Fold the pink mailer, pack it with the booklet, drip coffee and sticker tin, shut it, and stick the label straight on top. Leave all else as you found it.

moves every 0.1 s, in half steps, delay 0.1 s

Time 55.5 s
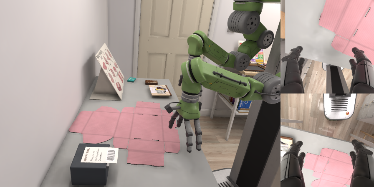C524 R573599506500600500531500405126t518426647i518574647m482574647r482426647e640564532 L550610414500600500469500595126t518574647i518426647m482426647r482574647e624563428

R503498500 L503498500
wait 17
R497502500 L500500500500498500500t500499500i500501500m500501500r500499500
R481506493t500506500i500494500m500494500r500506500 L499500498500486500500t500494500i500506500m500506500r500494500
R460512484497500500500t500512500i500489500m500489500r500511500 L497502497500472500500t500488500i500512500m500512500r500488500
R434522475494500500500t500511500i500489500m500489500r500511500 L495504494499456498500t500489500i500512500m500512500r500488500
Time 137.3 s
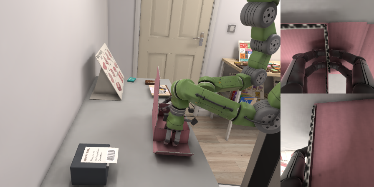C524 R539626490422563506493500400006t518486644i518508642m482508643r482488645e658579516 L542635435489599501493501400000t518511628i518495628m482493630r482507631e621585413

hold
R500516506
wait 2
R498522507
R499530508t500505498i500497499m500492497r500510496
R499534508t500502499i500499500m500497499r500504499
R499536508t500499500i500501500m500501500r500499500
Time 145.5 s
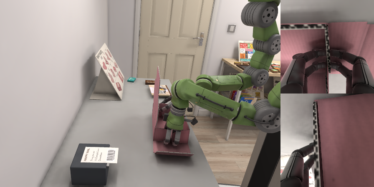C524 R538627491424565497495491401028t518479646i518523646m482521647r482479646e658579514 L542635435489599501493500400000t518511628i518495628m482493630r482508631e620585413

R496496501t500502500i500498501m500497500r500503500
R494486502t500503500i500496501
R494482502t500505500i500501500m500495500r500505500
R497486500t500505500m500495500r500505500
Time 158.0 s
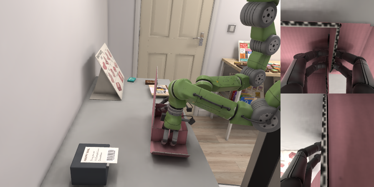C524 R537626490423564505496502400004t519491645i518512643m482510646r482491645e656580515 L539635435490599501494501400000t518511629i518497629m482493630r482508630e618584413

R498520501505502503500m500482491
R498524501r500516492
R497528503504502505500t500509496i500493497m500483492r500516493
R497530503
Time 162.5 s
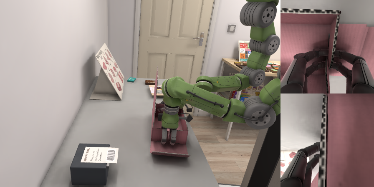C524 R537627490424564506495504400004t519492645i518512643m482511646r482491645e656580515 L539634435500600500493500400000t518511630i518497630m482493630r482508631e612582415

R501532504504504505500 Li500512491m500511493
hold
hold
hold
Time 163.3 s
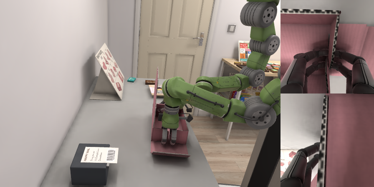C524 R537627490424564507496506400004t518492644i518512643m482510646r482490644e655580515 L540634435500600500493500400000t518511630i518497630m482493630r482508631e612582415

R502542506
hold
Lt501492494
hold
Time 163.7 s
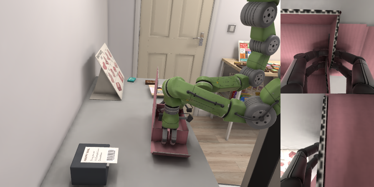C524 R537627490424565506496505400005t518492644i518512643m482510646r482490644e655580515 L540634435500600500493500400000t518511630i518497630m482493630r482508631e612582415

hold
R502528506502506506500t500504498i500496499m500491496r500508497
R501518504498506507500t500501500i500499500m500499500r500501500
R503508503495506507500t500499500i500501500m500501500r500499500
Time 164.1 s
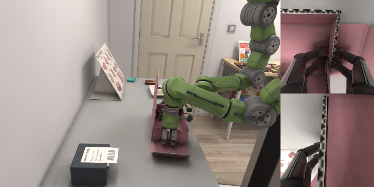C524 R537627490424565506496503400006t518491645i518512643m482511646r482489645e655580515 L540635435500600500493500400000t519511630i518497630m482493630r482508631e613583415

R501500502495504507500t500499500i500502500m500501500r500499500
R501496502t500498500i500503500m500502500r500498500
R501494502498504507500i500503500m500502500r500498500 Lt500491494i499512490m499510494r499489494
Rt500497499i500503500m500503499r500497499
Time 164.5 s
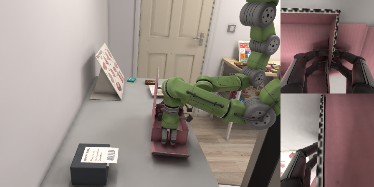C524 R537626490423564505494501400011t518488645i518515643m482513646r482487645e657580515 L539635435500600500493500400000t519511630i518497630m482493630r482508631e613583415

Ri500501500r500498500
Rt500497500m500504500r500497500
Rt500496501i500501502m500504501r500496501
Rt500496502i500502503m500504501r500496502
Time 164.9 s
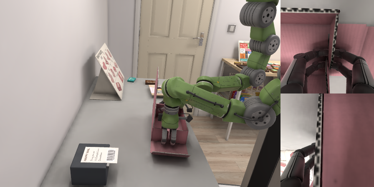C524 R537626490422563505493500400016t518484645i518517644m482517646r482484645e657580515 L539635435501600500493500400000t519511630i518497629m482493630r482508631e613582415

Rt500496502i500502503
R504500502i500502501r500498501
R505498503
Ri500501500r500499500
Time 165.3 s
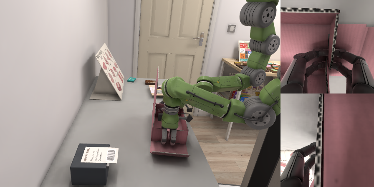C524 R537626491422563505493500400022t518481647i518519646m482519646r482481646e657579516 L539635435501600500493500400000t519511630i518497629m482493630r482508630e613582415

hold
hold
R505506503501502502500t500504500i500498500m500497500r500503500 L503502500
R510514505503502503500t500505500i500496500m500496500r500505500 Lt500493495i500510493m500508496r500492496
R508518503503502503500t500505500m500496500 Lt500498499i500504498m500503499r500497499
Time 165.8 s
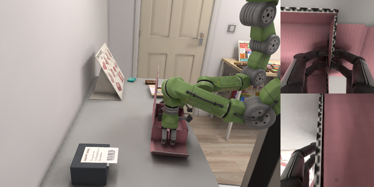C524 R538626491422562506493501400020t518483647i518519646m482518646r482482647e658579516 L539635435501600500493500400000t519511630i518497629m482493630r482508630e613582415

R507524505505500503500t500505500i500496500m500496500r500505500 Lt500501500i500499500m500499500r500501500
R507524505505500503500t500505500i500496500m500496500r500505500 Lt500501500
Rt500505500i500496500m500496500r500505500 Lt500502500i500498500m500498500r500502500
Rt500505500i500496500m500496500r500505500 Lt500502500i500497500m500497500r500503500
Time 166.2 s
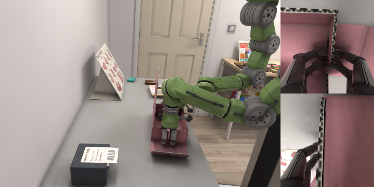C524 R538627491424564507494503400009t518489647i518514646m482513646r482487647e657579516 L540635435501600500493500400001t519513630i518496629m482492630r482509631e612582415

Rt501500500i500496501m500496501r500501500 Lt500506500i500492500m500492500r500507500
Ri500501500m500498500 Lt500509501i500486501m500489500r500510500
Rt500507497i500493497m500493497r500508497 L500494500t499506501
Rt500513495i500486494m500486493r500516493 L503476500t499502500
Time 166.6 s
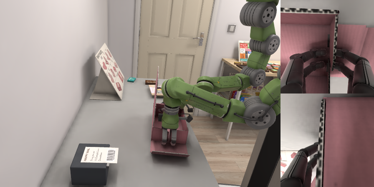C524 R538627491424565507494503400008t519489647i518512647m482511647r482488647e657579516 L540635435501600500493500400018t519520630i518486630m482483630r482517630e612582415

Rt500516493i500481491m500481490r500522490 L506452500
L507422499t500499500i500498500
Rr500520490 L510404499i500499500
Re509504508 L510414499e493462504
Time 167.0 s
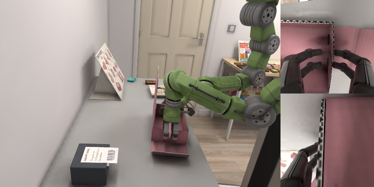C524 R538627491424565507494503400004t518491647i518511646m482510646r482490646e657579516 L541622435500600500493501400024t518520631i518480631m482480630r482520631e612579415

L506438500
L503466500
hold
hold
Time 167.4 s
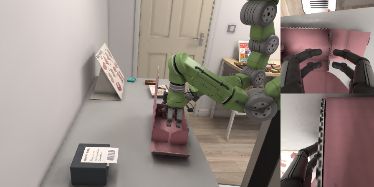C524 R538627491424565506494503400004t519491647i518511646m482510646r482490646e657580515 L543611435501600500493501400024t518520631i518480631m482480630r482520631e611574415

L499500498
hold
hold
L502498499
L503498500
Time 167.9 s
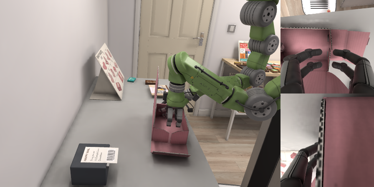C524 R538627491424565506494503400004t519491647i518511646m482510646r482490646e657580515 L542611435501600500493500400024t518520631i518480631m482480630r482520631e611574415

hold
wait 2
Lt500502502i500498502m500498502r500502502
Lt500512510i500487511m500487511r500513511
Lt500531517i500467517m500467517r500533517
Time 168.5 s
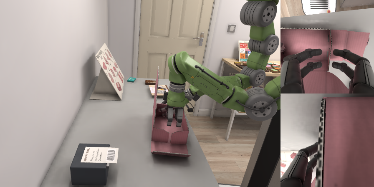C524 R538627491424565506494503400004t519491647i518511646m482510646r482490646e657580516 L543611435501600500493500400026t518521632i518479632m482479632r482521632e611574415

Lt500543514i500458514m500459514r500542514
Lt500536506i500464506m500464506r500536506
Lt500524499i500476499m500477500r500524499
Li500488498m500487498r500512498
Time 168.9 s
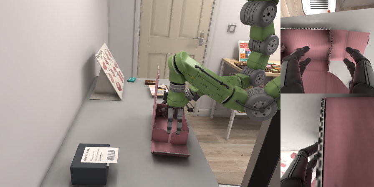C524 R538627491424565506494503400004t519491647i518511646m482510646r482490646e657580516 L543611435501600500493500400116t518566648i518435648m482435648r482566648e611574415

hold
hold
L500498494t500492500i500505500m500505500r500495500
Re509504508 L500498487503500500500t500487500i500511500m500511500r500489500e505492493
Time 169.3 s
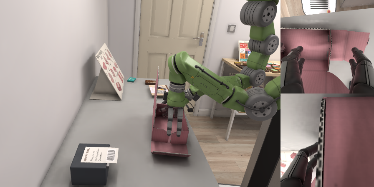C524 R538627491424565506494503400004t519491647i518511646m482510646r482490646e657580516 L543611435501600500493500400126t518574647i518427647m482426647r482573647e611574415

Re509506508 L497496479506500500500i500511500m500511500r500489500e507488489
Re509506508 L498496470510500499500t500492499i500510499m500510499r500490499e507488486
Re509506508 L497494460511500501500t500495499i500510499m500511499r500490499e505490485
Re509506508 L495492454513500500500t500495500i500511500m500511500r500490500e505488485
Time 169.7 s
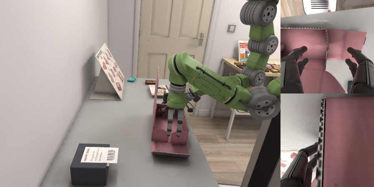C524 R538627491424565506494503400004t519491647i518511646m482510646r482490646e657581516 L542610430501600506493506400102t518559647i518441647m482441647r482559647e613572413

Re509506508 L495492451513500500500t500495500i500512500m500512500r500488500e503484485
Re509506508 L497492453513500500500t500493500i500512500m500512500r500488500e503484485
Re509506508 L497492453513500500500t500492500i500505500m500505500r500496500e500484484
L494492453513500500500t500492500i500505500m500505500r500495500e497488484
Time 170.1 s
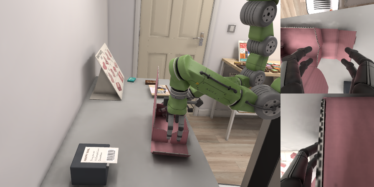C524 R538627491424565506494503400004t519491647i518511646m482510646r482490646e657582516 L541608420502599516493516402081t518552647i518455647m482455646r482545647e613568409

L495496454516500500500t500492500e493494482
L496504456518500500500t500501500i500506500m500506500r500494500e492498481
L496514459520498499500t500497500i500513499m500513499r500487499
L497520463521498500500t500499500i500499500m500499500r500499500
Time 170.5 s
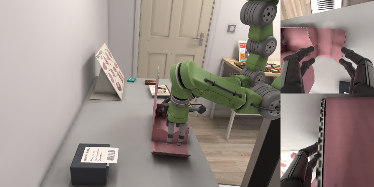C524 R538627491424565506494503400004t519491647i518511646m482510646r482490646e657582516 L540608411502596529493529404070t518546647i518460647m482459647r482541647e611568405

L499530472520500499500t500496500i500501500m500501500r500498500
L499538480517500499500i500493500m500494500r500506500
L498542488510500499500
L500542494506500500500i500497500m500497500
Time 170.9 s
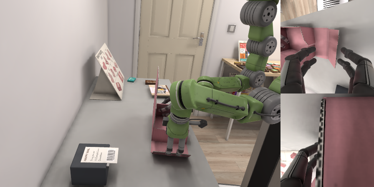C524 R538627491424565506494503400004t519491647i518511646m482510646r482490646e657582516 L539615405503591542494542410066t518542647i518460646m482460646r482539647e609570402

L503538500
L503532503
L500524503
L500516506
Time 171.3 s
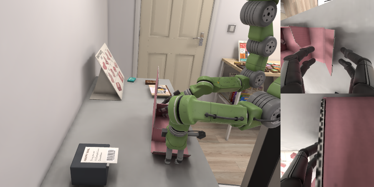C524 R538627490424565506494503400004t519491647i518511646m482510646r482490646e657582516 L539623405504590544494544410068t518542647i518458646m482459646r482541646e610573402

L502514524
L504514544
L503510547
L504504541
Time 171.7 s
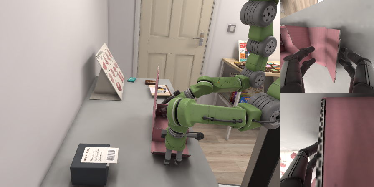C524 R538627490424565506494503400004t519491647i518511646m482510646r482490646e657582516 L540626412503590543494543410068t518542647i518458646m482459646r482541646e612575404

L503504534
L501500528
L501486520
L500472513
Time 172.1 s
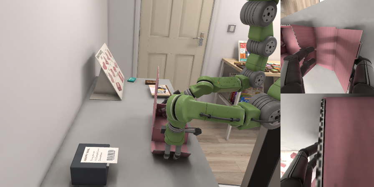C524 R538627490424565506494503400004t519491647i518511646m482510646r482490646e657582516 L540626419503590543494543410068t518542647i518458646m482459646r482542646e614575406

L500462513
L501458517
L501456523
L501458528
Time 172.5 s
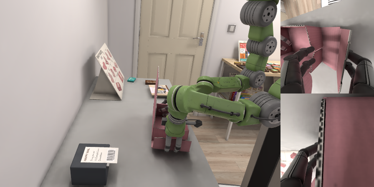C524 R538627491424565506494503400004t519491647i518511646m482510646r482490646e657582516 L540618422503590543494543410069t518543647i518458646m482459646r482543646e613574406

L503460534t500498499r500498500
L504464539
L502470543497500500500t500497499r500497500
L502478548493500501500t500497500
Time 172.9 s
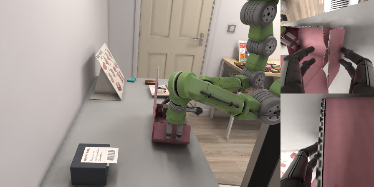C524 R538627490424565506494503400004t519491647i518511646m482510646r482490646e657582516 L541610429503590543494543410068t518543646i518458646m482459646r482543646e613572408

L503484550493500501500
L503490550492500499500
L503496547492500499500t500499501r500497501
L501498536493500501500
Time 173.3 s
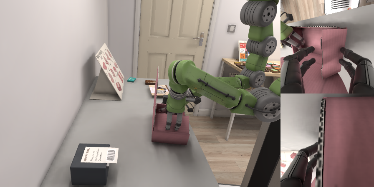C524 R538627490424565506494503400004t519491647i518511646m482510646r482490646e657582516 L542607440502593536494536407066t518541646i518458646m482459646r482542646e613572411

L498500486t500501500
L495496433
L496482409r500498500
L496468406
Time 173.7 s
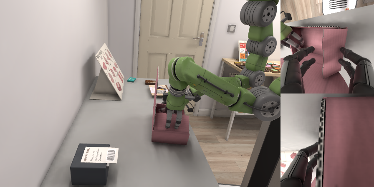C524 R538627491424565506494503400004t519491647i518511646m482510646r482490646e657582516 L541606433502594534494534406067t518541646i518458646m482458646r482540647e613570409

L495460407r500501499
L495458415r500502499
L499472446
L500490482
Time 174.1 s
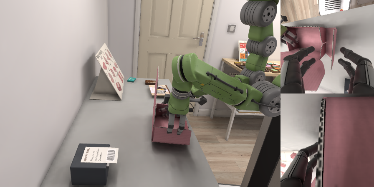C524 R538627490424565506494503400004t519491647i518511646m482510646r482490646e657582516 L540597415502594535494535406067t518542646i518458646m482458646r482541647e611562405

hold
hold
L500500500
hold
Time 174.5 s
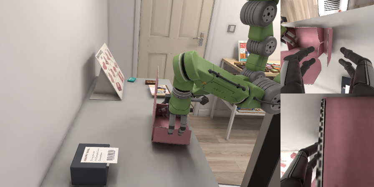C524 R538627490424565506494503400004t519491647i518511646m482510646r482490646e657582516 L540597414502594534494534406067t518542646i518458646m482458646r482542646e611562405

L498502494t500495500i500505500m500505500r500495500
L495508485502500499500
L492516472504500499500t500495500i500505500m500505500r500495500
L489524459507500499500t500495500i500505500m500505500r500495500
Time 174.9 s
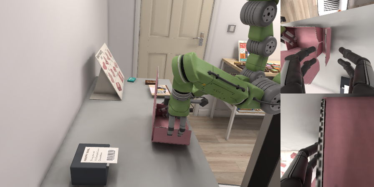C524 R538627490424565506494503400004t519491647i518511646m482510646r482490646e657582516 L539599411503593536494536407058t518537646i518463646m482463646r482538646e609562404

L486524456508500501500t500498500i500503500m500503500r500497500
L490518467506500500500t500494499i500510499m500510499r500490499
L494526481503500500500t500499500i500501500m500501500r500499500
L498548491t500494499i500508499m500508499r500492499
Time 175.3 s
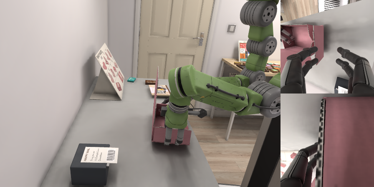C524 R538627490424565506494503400004t519491647i518511646m482510646r482490646e657582516 L537604403503591540494540409046t518532646i518469646m482469646r482531646e606564401

L500560500t500501501i500498501m500497501r500502501e507526502
L502558506
L504532526501500502500
L503492550504500502500i500498500r500502500
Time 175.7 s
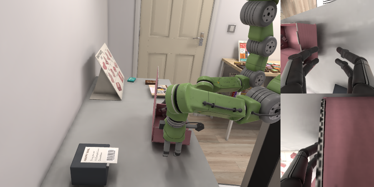C524 R538627490424565506494503400004t519491647i518511646m482510646r482490646e657582516 L537615406503591541494541409048t518532647i518468647m482468647r482532647e608569402

L504476563507500499500
L504484560510500499500
L503496550510500499500
L504504541507500499500
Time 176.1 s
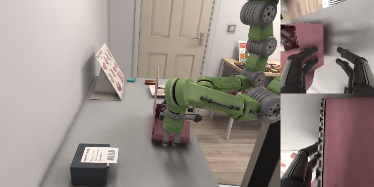C524 R538627490424565506494503400004t519491647i518511646m482510646r482490646e657582516 L538612418503589546494546412049t518533647i518467647m482467647r482533647e609570404

L503510537506500500500
L503516534506500500500m500499500
L502516533
L502512533499500498500
